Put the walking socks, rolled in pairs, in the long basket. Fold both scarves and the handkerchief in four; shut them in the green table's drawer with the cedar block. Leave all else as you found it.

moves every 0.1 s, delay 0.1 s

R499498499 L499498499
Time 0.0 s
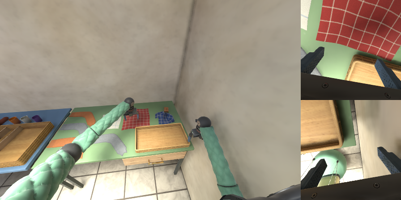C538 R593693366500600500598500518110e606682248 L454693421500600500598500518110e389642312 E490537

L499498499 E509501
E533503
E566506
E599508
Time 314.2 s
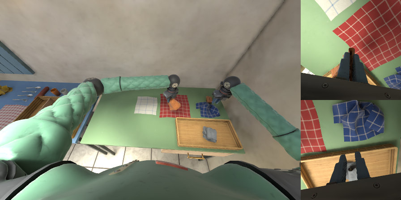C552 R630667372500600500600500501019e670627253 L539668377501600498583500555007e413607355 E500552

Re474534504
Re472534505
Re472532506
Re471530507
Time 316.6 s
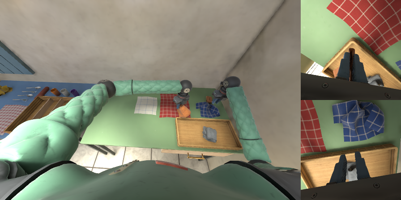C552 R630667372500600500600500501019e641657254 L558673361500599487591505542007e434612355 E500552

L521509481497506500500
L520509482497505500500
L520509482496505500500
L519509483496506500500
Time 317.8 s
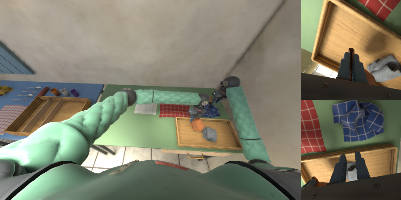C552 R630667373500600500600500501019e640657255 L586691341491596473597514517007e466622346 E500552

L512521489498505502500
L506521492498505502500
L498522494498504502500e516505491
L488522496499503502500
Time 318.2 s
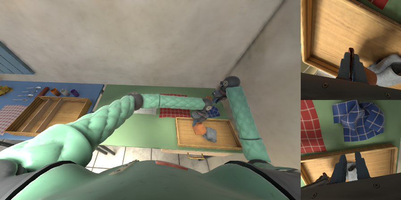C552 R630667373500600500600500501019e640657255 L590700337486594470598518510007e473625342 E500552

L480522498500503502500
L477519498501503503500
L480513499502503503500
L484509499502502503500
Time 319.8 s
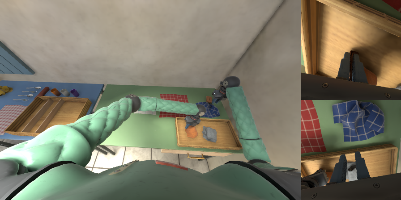C552 R630667373500600500600500501019e640657255 L578712336478594473597524504014e468628342 E500552

L499496499500500500540
L499495501500500500529
L499493502501500500520
L499489505e506492504
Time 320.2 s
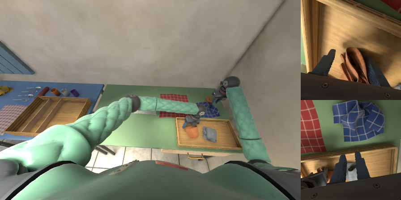C552 R630667373500600500600500501019e640657255 L578711337478594473597524504075e468628342 E500552

L499485506500500500500
L499488504
hold
hold
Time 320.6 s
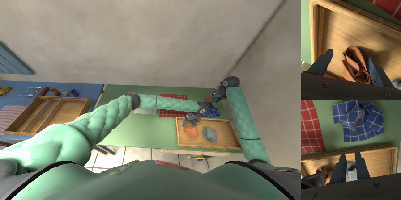C552 R630667373500600500600500501019e640657255 L578707338478594473597524504075e467625344 E500552

L500499499
hold
L499498500
L499494501502500498500
L500490503504500497500
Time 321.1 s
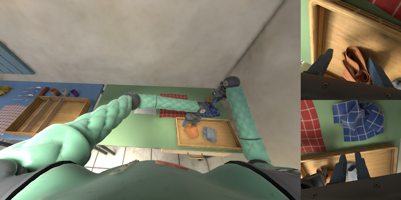C552 R630668373500600500600500501019e640657255 L578706339479594474597523504075e467625344 E500552

L500485505506501495500
L500481506507502494500
L501477506508502493500
L502475504508501492492
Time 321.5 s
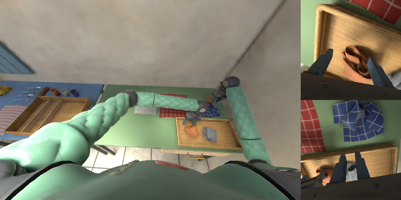C552 R630667373500600500600500501019e640657255 L579699342486598484599514504075e462621348 E500552

L502474504508502493500e492486510
L501475504507502494488e494485510
L502475502507502494500
L501478501506502495497
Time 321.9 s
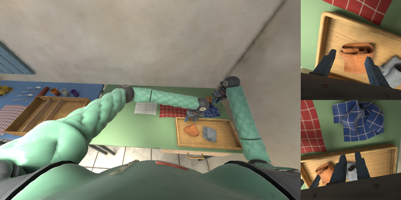C552 R630667373500600500600500501019e640657255 L580689344496600495600504502063e457615352 E500552

L500482500504502496500
L500487500503501497500
L500493500
hold
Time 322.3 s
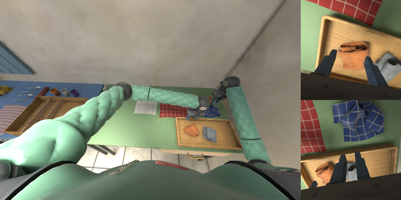C552 R630667373500600500600500501019e640657255 L581684344500600500600500501060e456613354 E500552

hold
hold
hold
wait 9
R494499501500498500500e503496506 L492498504500503500500
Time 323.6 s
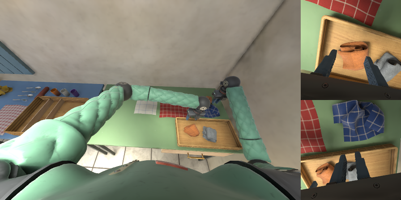C552 R630667373500600500600500501019e640657255 L581684344500600500600500501060e456613354 E500552

R488499503500495500503e508492508 L483498510500506500497
R481500506500493500500e513487511 L474499516500509500500
R475501509500491500500e517483514 L467499520500511500500
R470502511500488500500e521478518 L461499525500514500500
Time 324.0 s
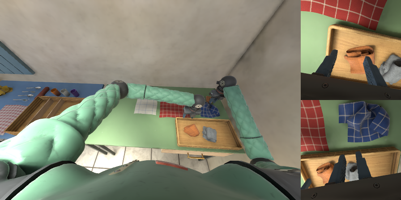C552 R623668376500600500599500511022e645652258 L571684351500600500599500488057e446610356 E500552

R468503512501487500500e522475521 L459499527500515500495
R466503512501487500500e521473524 L458499528500516500500
R465503512500487500500e517473528 L458498527500516500500
R465504513500487501500e513475531 L458499527500516500500
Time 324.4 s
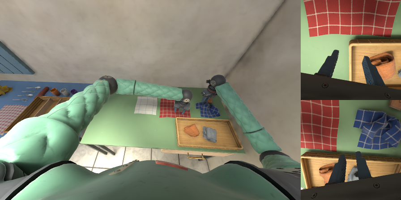C552 R609671381501600500596499529022e655641266 L554684362500600500594500466052e430604359 E500552

R465505513500487501500e502487530 L459500526500516500496
R464506513500487501500e488501529 L460499526500515500500
R463506514501487500503 L460499526500515500497
R463506514501487500500 L460499526500516501500
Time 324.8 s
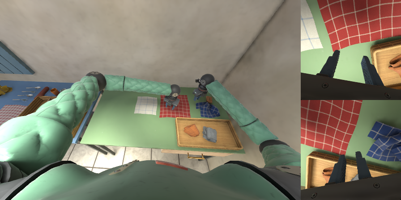C552 R595674387500600500588500547022e653639276 L537684374500600500583499445045e415598359 E500552

R462507514500487500500 L461499526501516500500e476486500
R461507515500487500500 L461499526501516500500
R463507515500487500500 L462499526500516500495
R461508514500487501500 L462500526500516500500
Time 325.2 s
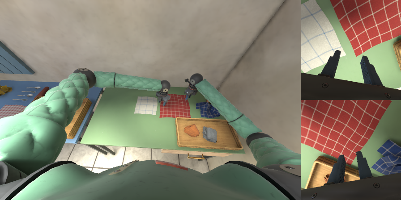C552 R579678393500600500577500563025e645642287 L521685386500600500568500426040e403592358 E500552

R461508515501487500500 L463500525500515500500
R461508515501486500500 L463501525500515500500e482491497
R461508515500486500500 L463502525500515500497
R460509516500486500500 L464504525500515500500
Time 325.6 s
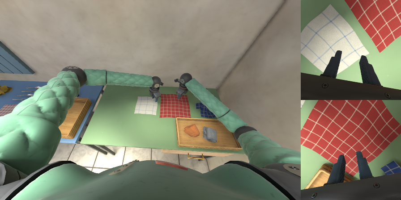C552 R563682400500600500563500578025e635645297 L506686397501600500549500413037e393588356 E500552

R459511517501485500503 L464506525501515501500
R459512516501485500500 L466507524501514500500
R458512516500486500500 L466509524500514500497e492499497
R457512517500486500500 L466510523500515500500
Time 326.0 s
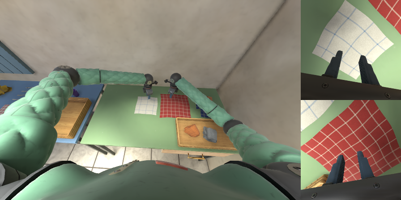C553 R548687406500600500547500588028e626645305 L493689406500600500532500405033e388587354 E500552

R456513518500485501500 L465511525501515500500
R456514519501485501500 L466512524500515500500
R456515518501485500500 L467513523500514500497
R459514517501486500500 L470512521501513500500e502506499
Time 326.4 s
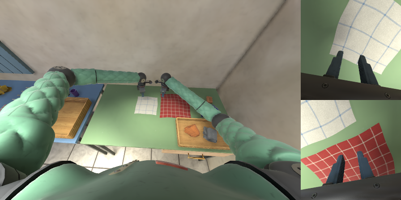C553 R527695416500600500524500597028e609645318 L477695418500600499507499400031e383587351 E500552

R463512515500488500500 L474511519501512500500e505505501
R472509511500491500500 L482507514500510500500
R480506508501493500500 L487505509500507500500
R491501504 L494502504
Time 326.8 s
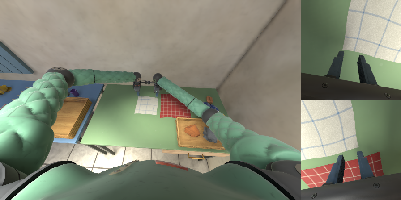C553 R515700421500600500509500600028e598644325 L469700425501600500492500400031e382587350 E500552

R498499500 L499499500501501501500
hold
hold
L501499499
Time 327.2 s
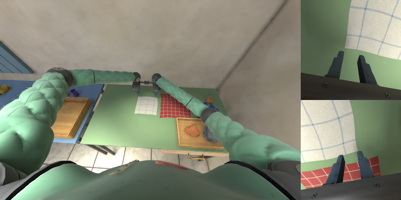C553 R514700422500600500508500600028e597644325 L468700425500600500491500400031e382587350 E500552

hold
R501499499 L501499500
R502499499 L503499500
R503499499
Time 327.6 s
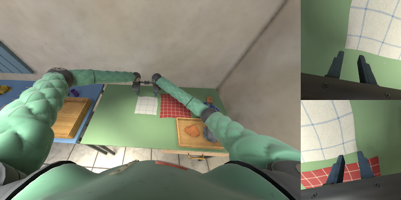C553 R514700422500600500508500600028e598644325 L469700426500600500492500400031e383587350 E500552

hold
hold
hold
R500502499 L500502499
R500507499 L501507498
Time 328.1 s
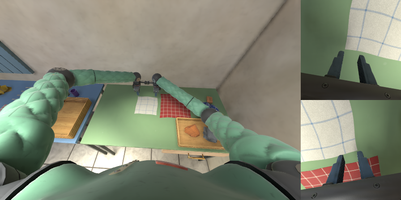C553 R514700422500600500508500600028e597644325 L469700426500600500492500400031e383588351 E500552

R500512498 L502512498
R501515498 L502515498
R501519498 L502518497
R500520498 L502519497
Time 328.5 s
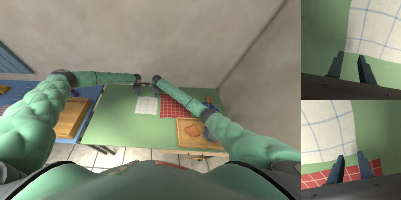C553 R514706421500600500508500600028e596646324 L469706425500600500492500400031e385592350 E500552

R499519498 L502518497
R500516499500500501500 L502516497e516513502
R500512499 L501513498500500500500
R501509499 L501509499
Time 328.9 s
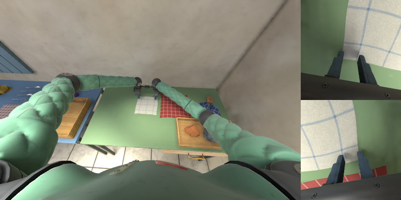C553 R514715421500600500508500600028e594648322 L470715424500600500492500400031e388596350 E500552

L501504498
hold
hold
hold
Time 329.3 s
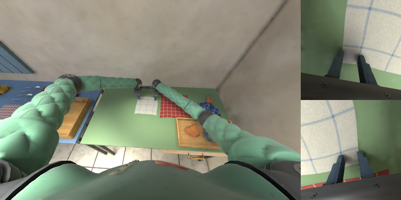C553 R514716421499600500508500600028e594648322 L470717424500600500492500400031e388597350 E500552

R500499499
hold
L500498499
R500499499 L500497499
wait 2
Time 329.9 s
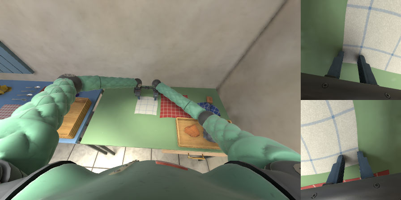C553 R514717421499600500508500600028e594648322 L470716424500600500492500400031e388597350 E500552

hold
L500499498
R501500499 L500500499
R501501499 L501501499
R500502499 L501501499
L500502499
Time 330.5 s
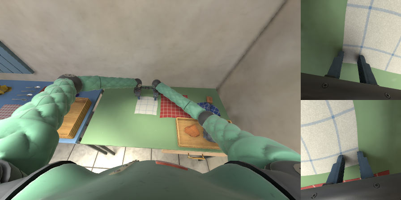C553 R514717421499600500508500600028e593648322 L470717424500600500492500400031e389597350 E500552

L500502499500500500497
L500502499500500500509
hold
hold
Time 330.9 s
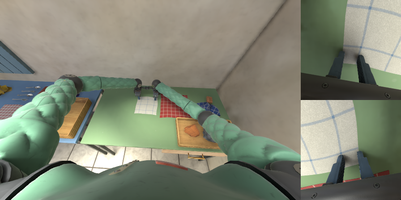C552 R514717422500600500508500600028e593648323 L470717425500600500492500400028e389598351 E500552

hold
R501502498500500500500 L500501498
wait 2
R500502498500500500496 L500501497500500500494
R500502496 L500501496
R500501495500500500493 L500501495500500500493
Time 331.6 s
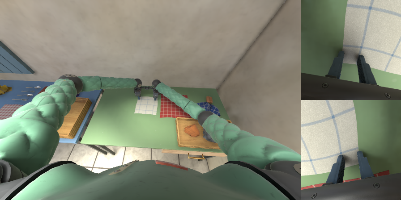C552 R514717422500600500508500600024e593648323 L470717425500600500491500400025e388598350 E500552

R501501495 L500501495500500500494
R501502495500500500494 L500501494
R501502494 L499501494500500501493
R500501494500500500495 L499501494
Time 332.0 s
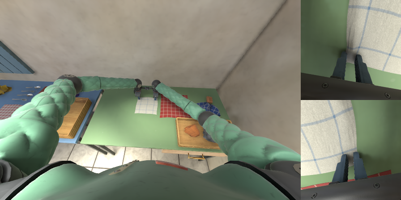C553 R514717420500600500508500600012e594649322 L470717423501600500492500400012e388597350 E500552

R500502494 L500501494500500500496
R500502495500500500497 L500501495
L500502496500500500497
R501501497
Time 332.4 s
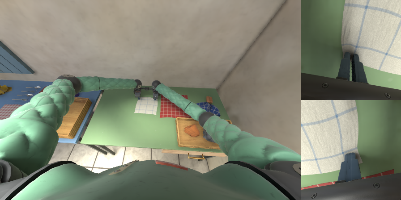C552 R513717419500600500508500600000e595649321 L470717422500600500492500400000e387597349 E500552

L500501497
R501502498
L500502498
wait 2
R501498498499500500508 L500498495
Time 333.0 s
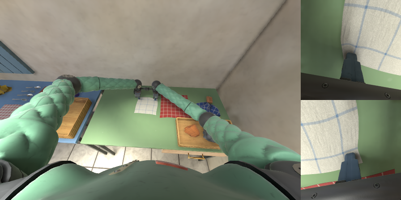C552 R514717419500600500508500600000e595649321 L470717422500600500491500400000e387597350 E500552

R501494498499500500520 L499494493
R501493500 L500493494
R501495501500500500525 L501493496
R502497501 L500495496
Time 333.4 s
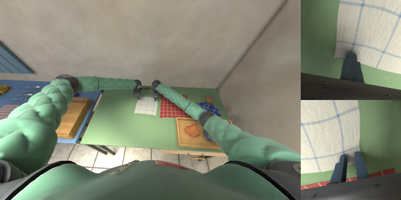C553 R514716418500600499508501600029e595649321 L470716419500600500491500400000e385596348 E500552

R502498502 L500496497
hold
hold
hold
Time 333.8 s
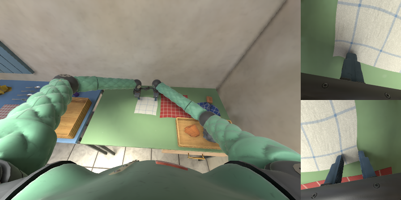C553 R514715419500600499508501600033e595648322 L469715419500600500492500400000e384596348 E500552

R500498498 L501499499500500500507
R499498497500501500505 L502498500500500500515
R499497496 L503498501
R498497496500500500508 L503498501500500500521
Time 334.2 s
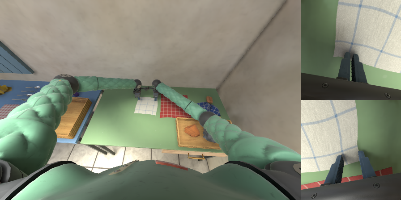C553 R514715418500600499509501600038e595648321 L470715419500600500492500400015e385596349 E500552

R498497496501500500500 L503498500500501501500
R498498496501501500504 L503498501500501501513
R499498497 L503498501
R499498498500501500500 L502499500500501500507
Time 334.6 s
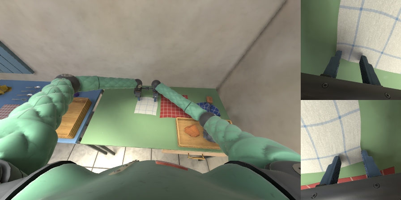C553 R513715417500600500510500600045e595649321 L471715420500600500491500400039e386596349 E500552

R500499498 L502500499
R500501498 L501501499
R501503499 L500502499
R500504499500500500503 L500504499
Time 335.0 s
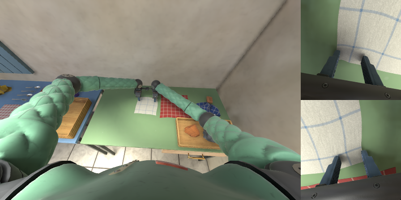C553 R513716417500600500510500599045e595649320 L471716420500600500490499401046e387597349 E500552

hold
R500500499
hold
hold
hold
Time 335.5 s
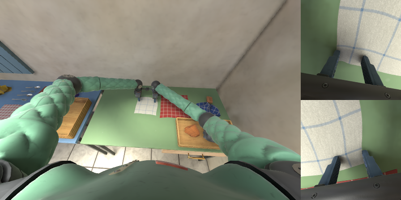C553 R513717417500600500510500599048e594650320 L471717420500600500490500401046e387597349 E500552

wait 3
R501498499
hold
R501498499
hold
hold
R501499499 L501499499
R501500499 L501500499
R501501499 L501501499
R500502499 L500501499
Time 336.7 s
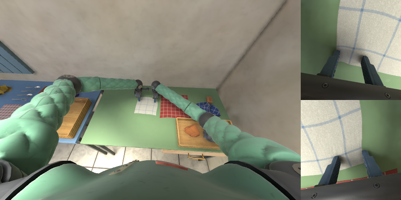C553 R513717417500600500510500599048e595650320 L471717421500600500490500401046e387598349 E500552

R500503499500500500497
L500502499
R500502499
R500502499500500500496
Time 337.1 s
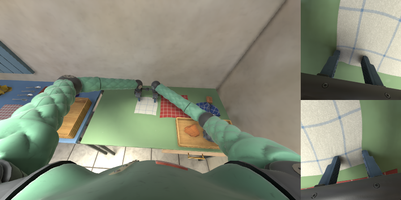C552 R513717418500600500510500599045e594650321 L471717421500600500490500401046e388598350 E500552

hold
R501502498500500500503
hold
hold
hold
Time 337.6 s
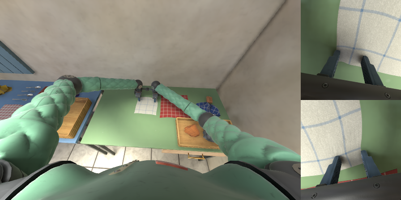C552 R513717418500600500510500599046e594650321 L471717421500600500490500401046e388598350 E500552

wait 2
R501502498500500500495 L500501498500500500495
R501501497
R501501497500500500490 L500501497500500500493
R500502497
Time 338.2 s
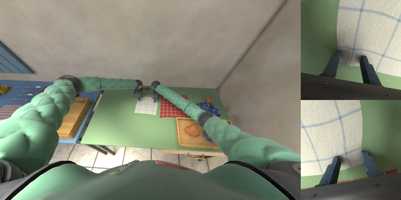C552 R513717417500600500510500599037e595650321 L471717421500600500490500401035e387598350 E500552

R500502496500500500492 L499501496500500500494
R500501496
R501501496500500500495 L500501496500500500494
L500501496
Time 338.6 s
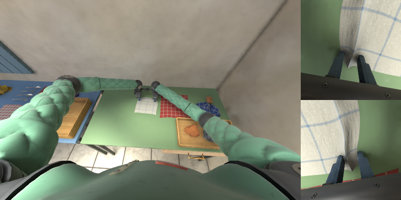C552 R513717417500600500510500599024e595650320 L471717420500600500490500401023e387598349 E500552

R501502496500500500494 L500501496500500501494
R500502496 L500502496
R500502496500500500494 L500501496500500500494
R500502496 L500502496
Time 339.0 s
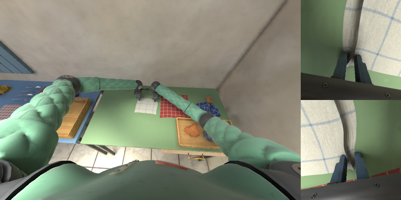C552 R513717416500600500510499599012e595650320 L471717419500600500490500401012e386598349 E500552

R500502496499500500496 L500502496500500500497
hold
R501502497500500501495 L500501497500500500495
L500502497
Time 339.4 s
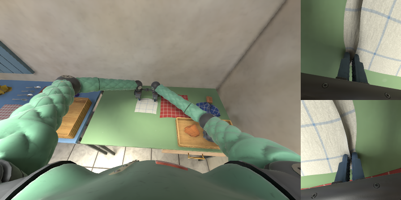C552 R512717415500600500510500599002e596650319 L471717419500600500490500400002e386598349 E500552

R501502497500500500500
L500501497
hold
hold
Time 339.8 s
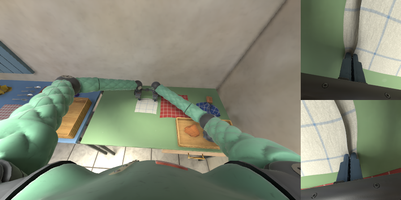C552 R513717415500600501511499599002e596651319 L471717418500600500490500400002e385598349 E500552

L500502498
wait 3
R500499496501500500500 L500498496501501500500
R500496494503500500500 L500495495503501500500
R500491493505500499500 L500490493506500500500
R500486492507500499500 L499485492508500500500
